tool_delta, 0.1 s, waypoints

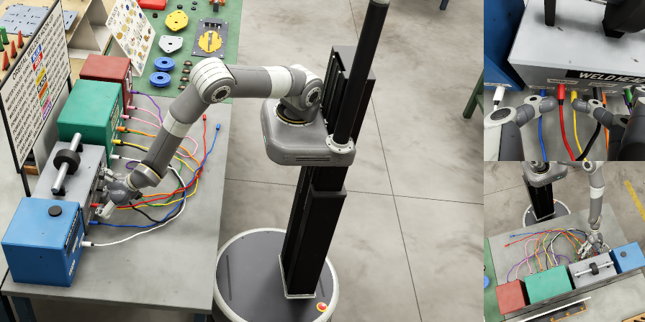R -355 1396 1265, -65 75 15, 7 -14 99, 25, tips 0 -25 158, 30 118 162, 0 23 159, -30 120 161. Base. Camera 1490, 6 67 74, 100 -9 0

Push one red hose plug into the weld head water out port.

R501517465500500500509t500496499i500505496m500505501r500503497 B500500500
